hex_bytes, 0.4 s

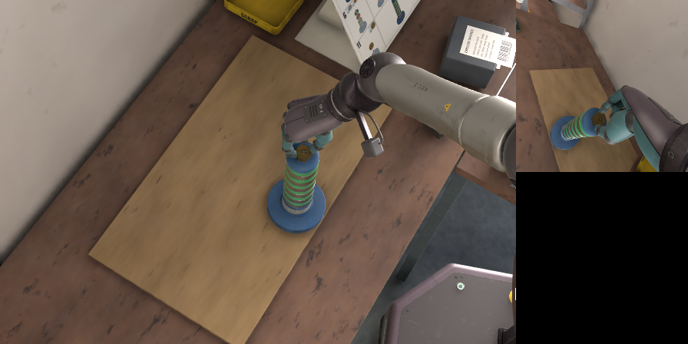R 91 1234 607, 0 100 -1, -100 -1 -9, 10, tips 10 29 124, 16 62 126, 6 44 67, -9 40 59, -21 40 54. Camera 1500, 1 91 42, 100 -1 0

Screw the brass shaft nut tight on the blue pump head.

8068097FE802811BADFFF8208017FC8008008008018017DC7F58147E97FA80F7E4
